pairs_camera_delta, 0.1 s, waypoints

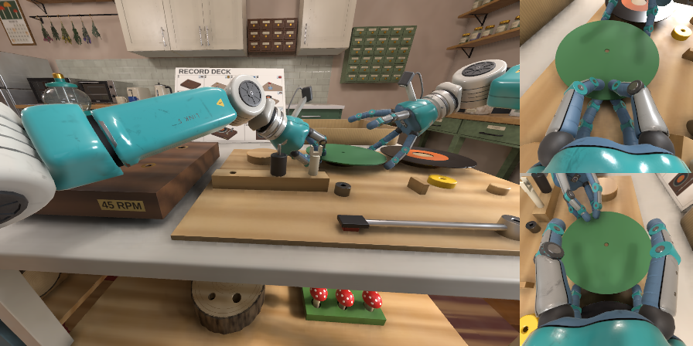R 265 -79 418, -83 47 30, 45 27 85, 126, tips 0 -73 123, 73 0 123, 0 74 122, -73 0 123. L 133 -43 408, 78 37 50, 62 -34 -71, 12, tips 0 13 123, 13 0 124, 0 -13 124, -14 0 124. Base. Head -8 23. Camera 156, 0 -92 -40

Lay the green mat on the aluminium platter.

R: position x=+1 y=+0 z=+0 thumb thumb_x=+0 thumb_y=+0 thumb_z=+0 index index_x=+0 index_y=+0 index_z=+0 middle middle_x=+0 middle_y=+0 middle_z=+0 ring ring_x=-1 ring_y=+0 ring_z=+0 | L: position x=-1 y=+0 z=+0 grip=-12 thumb thumb_x=+0 thumb_y=-5 thumb_z=+0 index index_x=-3 index_y=+0 index_z=-1 middle middle_x=+0 middle_y=+5 middle_z=-1 ring ring_x=+3 ring_y=+0 ring_z=-1 | base forward=-1 left=+0 turn_left=+0.0 | head pan=+0.8 tilt=+0.0
